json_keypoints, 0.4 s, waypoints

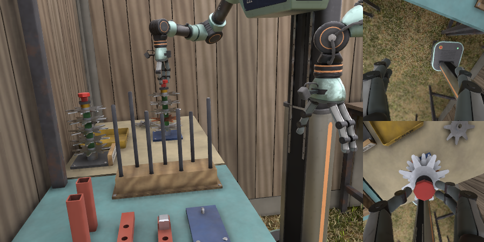R 372 -403 275, -1 0 -100, -60 -80 0, 47, tips 0 -33 146, 12 31 147, -12 32 147. L 203 362 188, 0 0 -100, 0 -100 0, 126, tips 0 75 145, 12 -74 147, -12 -74 147. Base. Camera 755 866 422, -33 -91 -25, -93 36 -5
{"right": {"points": [372.7, -402.6, 394.6, 392.1, -375.7, 274.5, 352.1, -429.6, 274.8], "thumb": [0.0, -32.6, 145.5], "index": [11.5, 31.3, 146.8], "middle": [-11.5, 31.8, 147.1]}, "left": {"points": [202.8, 362.7, 308.0, 202.9, 289.2, 188.3, 202.6, 435.3, 187.7], "thumb": [0.0, 75.1, 145.4], "index": [11.5, -74.1, 146.5], "middle": [-11.5, -74.1, 146.5]}, "base": [0.0, 0.0, 0.000]}

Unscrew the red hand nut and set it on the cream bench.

{"right": {"points": [373.8, -402.7, 394.9, 391.2, -380.1, 274.8, 355.1, -425.2, 275.0], "thumb": [0.0, -27.6, 145.5], "index": [11.5, 26.3, 146.8], "middle": [-11.5, 25.8, 147.1]}, "left": {"points": [203.0, 362.8, 308.0, 202.9, 289.3, 188.3, 202.7, 435.4, 187.7]}, "base": [0.0, -0.1, 0.000]}
